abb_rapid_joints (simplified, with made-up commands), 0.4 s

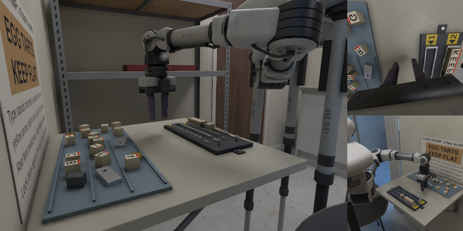R joints -49 104 83 117 74 90 11, 656 -82 67, 0 0 -100, -98 -18 0, 35. Torso joints 588. Base. Camera 913 515 194, -45 -87 -20, -88 47 -2
MoveAbsJ [-49.2,104.0,82.5,117.0,74.2,90.4,10.8], v10, fine, tool0;
g_MoveTo 35.0;
Set_torso [587.6];
Set_base [0.0,0.0,0.0];

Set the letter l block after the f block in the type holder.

MoveAbsJ [-31.5,104.0,88.4,92.0,76.2,90.9,10.3], v300, fine, tool0;
Set_base [0.0,-0.2,0.0];
